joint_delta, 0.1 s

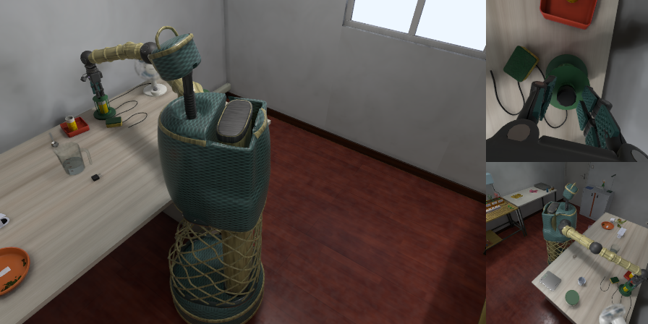R joints 111 42 35 47 130 73 122, 911 -656 165, 0 0 -100, 76 -65 0, 49. Torso joints 601. Base. Camera -405 1167 1350, 16 -74 -65, -98 -20 0

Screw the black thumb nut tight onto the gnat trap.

R495506520502482505245500 T501 B500500500
